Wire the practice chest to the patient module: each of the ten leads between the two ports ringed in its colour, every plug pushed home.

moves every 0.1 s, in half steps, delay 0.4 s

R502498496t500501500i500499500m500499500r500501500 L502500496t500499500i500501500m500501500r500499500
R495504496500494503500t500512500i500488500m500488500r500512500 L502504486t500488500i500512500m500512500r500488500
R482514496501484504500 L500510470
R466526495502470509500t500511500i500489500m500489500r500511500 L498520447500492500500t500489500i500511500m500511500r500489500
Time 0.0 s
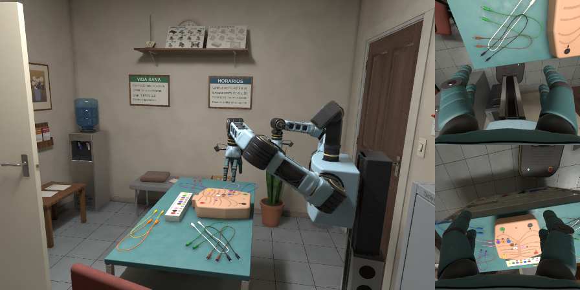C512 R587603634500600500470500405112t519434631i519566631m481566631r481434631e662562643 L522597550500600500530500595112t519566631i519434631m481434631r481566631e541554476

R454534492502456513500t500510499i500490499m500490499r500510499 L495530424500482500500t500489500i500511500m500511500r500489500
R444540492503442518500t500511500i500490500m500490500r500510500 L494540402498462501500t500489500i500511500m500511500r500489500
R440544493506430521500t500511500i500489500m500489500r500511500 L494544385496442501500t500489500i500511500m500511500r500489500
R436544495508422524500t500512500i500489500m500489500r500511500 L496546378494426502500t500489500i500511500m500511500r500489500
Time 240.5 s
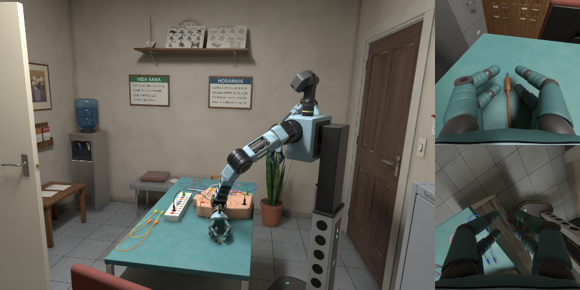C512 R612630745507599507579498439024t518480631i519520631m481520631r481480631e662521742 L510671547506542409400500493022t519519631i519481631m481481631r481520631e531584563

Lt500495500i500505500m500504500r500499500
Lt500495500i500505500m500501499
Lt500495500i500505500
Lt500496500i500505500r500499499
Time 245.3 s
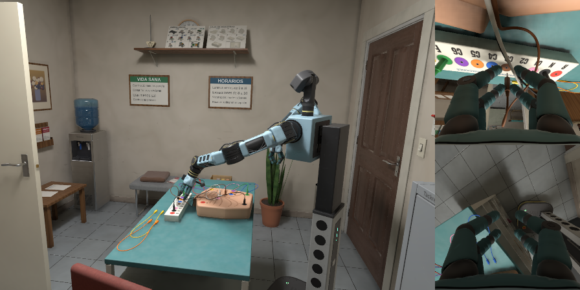C512 R612630745507599507579498439024t518480631i519520631m481520631r481480631e662521742 L455656632457590498506500400018t519517632i519483632m481489631r481511631e524579578

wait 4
L502502499
L503506500498500501500
L503510500
L503510500
L502510499498500501500
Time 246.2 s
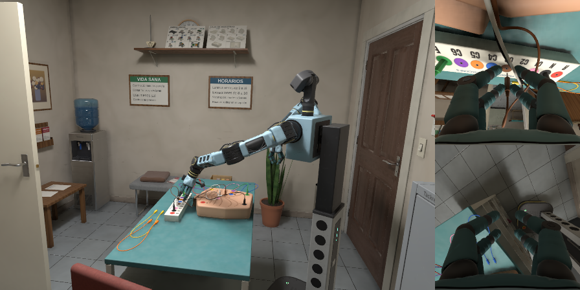C512 R612630745507599507579498439024t518480631i519520631m481520631r481480631e662521742 L455657632457590498506500400018t519517632i519483632m481489631r481511631e524579578

L502510499
L502510499
L502508499
L502508499
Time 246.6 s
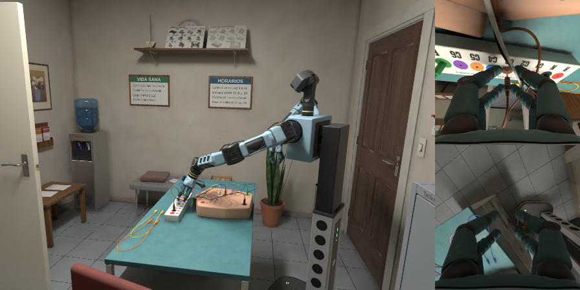C512 R612630745507599507579498439024t518480631i519520631m481520631r481480631e662521742 L455658633457590497506500400018t519517632i519483632m481489631r481511631e524580579

hold
hold
hold
L499504498
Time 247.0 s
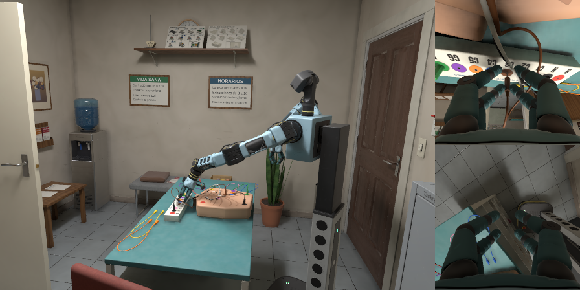C512 R612630745507599507579498439024t518480631i519520631m481520631r481480631e662521742 L455660633456590496506499400018t519517632i519483632m481489631r481511631e524581580

L499508498
L499510498
L500512497
L499514496
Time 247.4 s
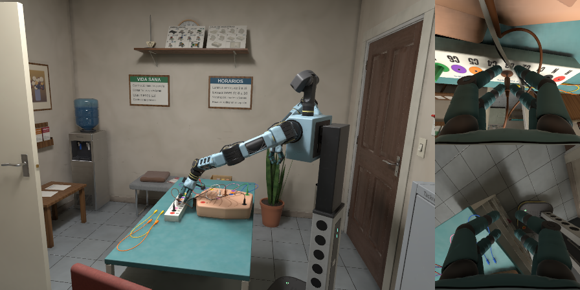C512 R612630745507599507579498439024t518480631i519520631m481520631r481480631e662521742 L455660633456590496506499400018t519517632i519483632m481489631r481511631e524581580

L498514497500500497500
L498512497
hold
hold
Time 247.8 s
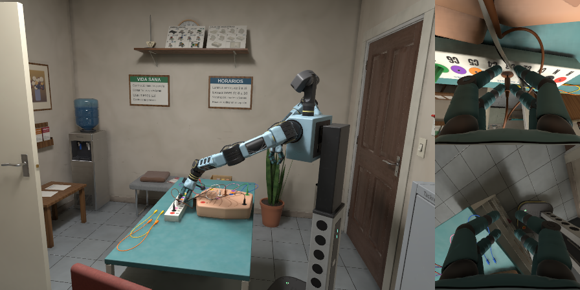C512 R612630745507600507579498439024t518480631i519520631m481520631r481480631e662521742 L455661633456590497506499400018t519517632i519483632m481489631r481511631e524581581

L500504497t500503500i500497500m500495500r500507501
L500502497500500500500m500489500r500512501
L499500498m500488500r500513501
L499496498500500497500m500492500r500512500
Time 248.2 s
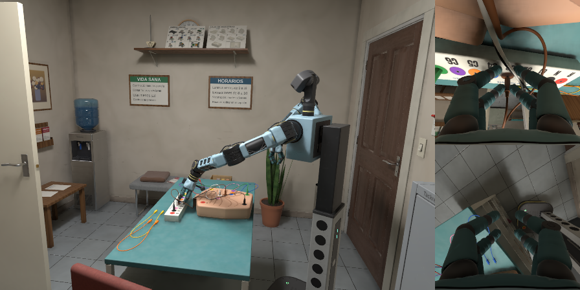C512 R612630745507600507579498439024t518480631i519520631m481520631r481480631e662521742 L455662633456590496506499400018t519517632i519483632m481489631r481511630e524582582

L498488497500500490500t500500499m500498500r500510500
L496482495501500482500m500501500
L495478496504500475500m500502500r500505501
L493478498504500475500t500499500i500503499
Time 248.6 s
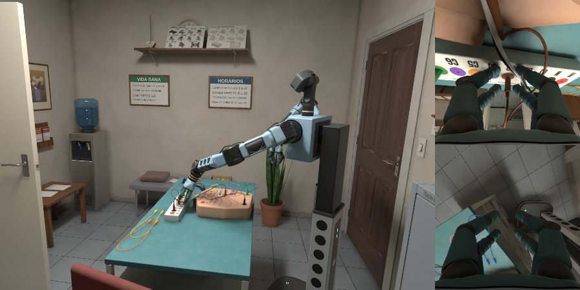C512 R612630745507599507579498439024t518480631i519520631m481520631r481480631e662521742 L455662633456590496506499400023t519520632i519481632m481480631r481518631e524582582

L496482498501500482500t500494499i500511497m500508498r500493499
Lt500488496i500518493m500516494r500484495
Lt500487495i500520491m500519492r500479493
Lt500492498i500511496m500511497r500488497
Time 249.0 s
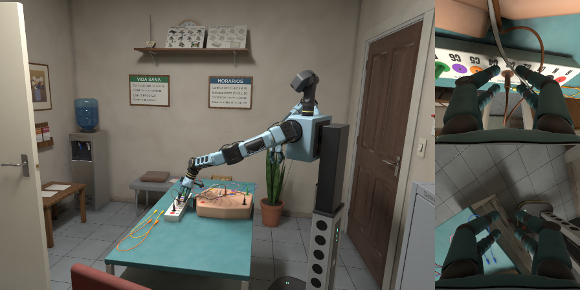C512 R612630745507599507579498439024t518480631i519520631m481520631r481480631e662521742 L454660633467594497506499400023t519520631i519481632m481479631r481524630e524581583

Lt500510503i500485505m500489504r500508504
Lm500485506r500512505
Lm500483505r500513505
Lt500501501i500496502m500510499r500489499
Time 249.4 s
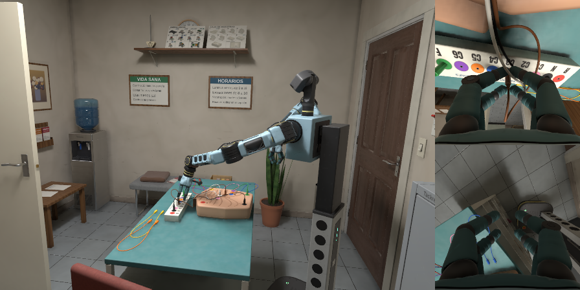C512 R612630745507599507579498439024t518480631i519520631m481520631r481480631e662521742 L454658633472596497506499400000t519510628i519495626m481491627r481512627e523580586

Lm500515497r500485497
Lr500484496
Lm500509497
Lm500511496r500489496
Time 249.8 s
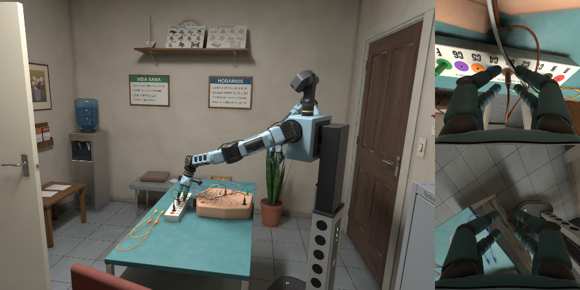C512 R612630745507599507579498439024t518480631i519520631m481520631r481480631e662521742 L454658633472596497506499400021t519519631i519482631m481479632r481520632e523580586

Lm500516493r500485494
Lm500517492r500483492
Lm500519490r500482490
Lr500481490
hold
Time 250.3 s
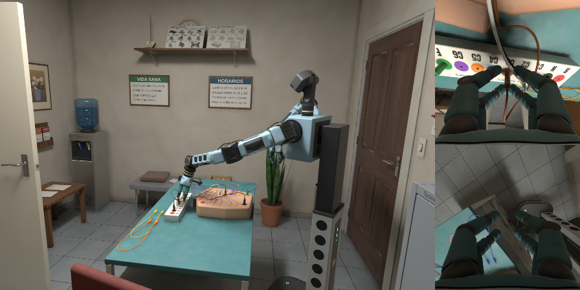C512 R612630745507599507579498439024t518480631i519520631m481520631r481480631e662521742 L454658633472596497506499400018t519517631i519483632m481491630r481509630e523580586

hold
L504500499
L506500498
L506506498
L503512498
L500516497
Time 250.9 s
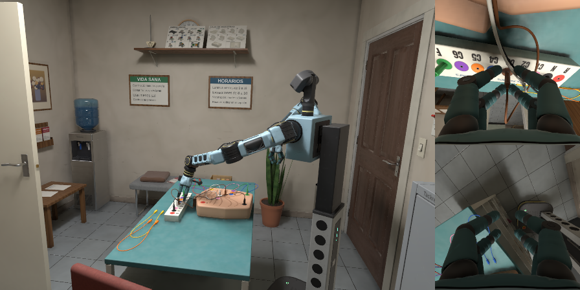C512 R612630745507599507579498439024t518480631i519520631m481520631r481480631e662521742 L454658633472596497506499400018t519517631i519484632m481492630r481508630e523580586

L500522497
L499526496
L499528496m500506498r500494498
L502526496m500509497r500492497
